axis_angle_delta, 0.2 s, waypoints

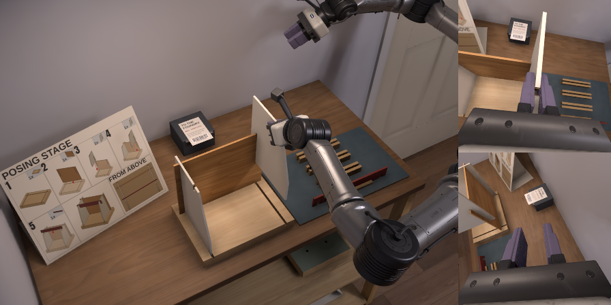R 655 -10 381, 58 59 -57, 71 -70 0, 28. L 531 319 345, 71 -40 -58, -50 -86 -2, 6. Base. Camera 112 1206 1293, 37 -58 -73, -85 -53 -1

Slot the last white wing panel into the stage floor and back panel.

right position: 0.0 0.0 0.0
left position: 0.0 0.0 -0.3; rotation: -0.51 -0.84 0.18 0.1; gripper: 0.0
base: 0.0 0.0 0.0
